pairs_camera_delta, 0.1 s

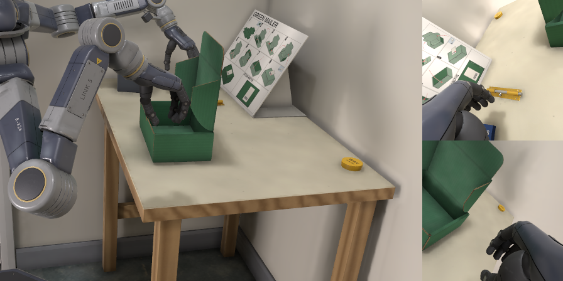R -102 -52 1145, 6 88 48, 86 -28 42, 25, tips 15 27 124, 21 66 125, 4 66 125, -13 67 122, -28 69 109. L -103 -235 1752, -10 92 39, -92 -23 32, 76, tips 15 -2 125, 21 -92 126, 4 -92 125, -13 -93 121, -27 -94 107. Base. Camera 1389, 9 -91 -40

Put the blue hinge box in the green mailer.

R: position x=+0 y=+0 z=+0 rotation rx=+0.1 ry=+0.0 rz=+0.0 thumb thumb_x=+0 thumb_y=+0 thumb_z=+0 index index_x=+0 index_y=+0 index_z=+0 ring ring_x=+0 ring_y=+0 ring_z=+0 little little_x=+0 little_y=+0 little_z=+0 | L: position x=+3 y=-2 z=+7 rotation rx=+0.3 ry=+1.1 rz=+0.3 grip=+1 thumb thumb_x=+0 thumb_y=+0 thumb_z=+0 index index_x=+0 index_y=+0 index_z=+0 middle middle_x=+0 middle_y=-1 middle_z=+0 ring ring_x=+0 ring_y=+0 ring_z=+0 little little_x=+0 little_y=+1 little_z=+0 | base forward=+0 left=+0 turn_left=+0.0
